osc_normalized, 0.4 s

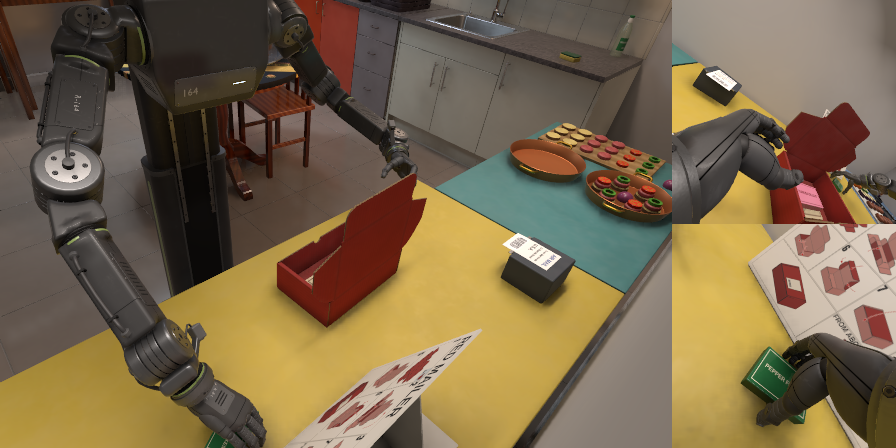R 639 -289 13, -1 0 -100, 84 54 0, 74, tips 13 -4 105, 18 82 106, 4 83 106, -11 83 102, -23 83 88. L 405 314 159, 24 -97 -7, -97 -24 1, 39, tips 12 -13 105, 18 -65 105, 4 -66 106, -10 -66 102, -23 -68 92. Base. Camera 979 -444 718, -56 56 -61, 66 75 8

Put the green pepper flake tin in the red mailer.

[-0.003, 0.003, 0.000, 0.000, 0.000, 0.000, -0.65, -0.001, 0.036, 0.000, 0.000, -0.026, 0.000, 0.000, -0.026, 0.000, 0.000, -0.026, 0.000, 0.000, -0.019, 0.004, 0.000, 0.000, 0.000, 0.000, 0.000, 0.000, 0.02, 0.000, 0.000, 0.000, 0.000, 0.000, 0.000, 0.000, 0.000, 0.000, 0.000, 0.000, 0.000, 0.000, 0.000, 0.000, 0.000, 0.000, 0.000]
